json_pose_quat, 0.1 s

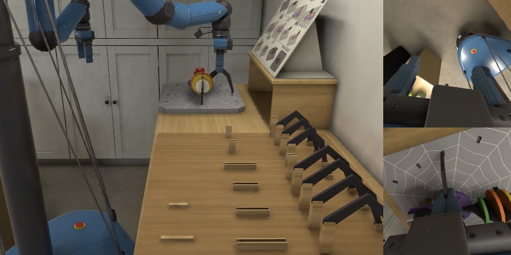R 643 -69 127, 0 0 -100, -60 -80 0, 5. L 270 420 126, 0 1 -100, 0 -100 -1, 94. Base. Camera -236 -1205 470, 51 77 -38, 84 -55 1
{"right": {"position": [0.643, -0.069, 0.127], "rotation": [0.001, -0.949, 0.315, 0.003], "gripper": 0.005}, "left": {"position": [0.270, 0.420, 0.126], "rotation": [0.003, -1.000, 0.001, -0.001], "gripper": 0.094}, "base": [0.000, 0.000, 0.000]}

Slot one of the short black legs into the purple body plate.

{"right": {"position": [0.643, -0.070, 0.125], "rotation": [0.001, -0.948, 0.319, 0.003], "gripper": 0.000}}
